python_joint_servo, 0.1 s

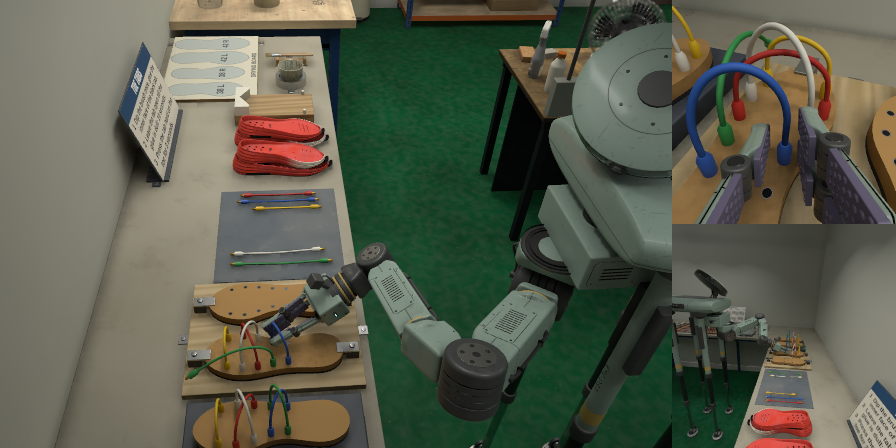R joints -54 106 96 138 -34 -93 70, 752 -8 65, 86 30 -42, 33 -94 1, 21. Torso joints 604. Base. Camera 737 752 1027, -9 -74 -66, -99 10 3
arm.servo_j([-0.937, 1.848, 1.678, 2.402, -0.588, -1.625, 1.225])
arm.gripper.move(0.021)
torso.move(0.604)
base.move(0.000, 0.000, 0.000)

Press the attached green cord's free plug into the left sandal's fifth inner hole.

arm.servo_j([-0.936, 1.848, 1.681, 2.401, -0.587, -1.624, 1.225])
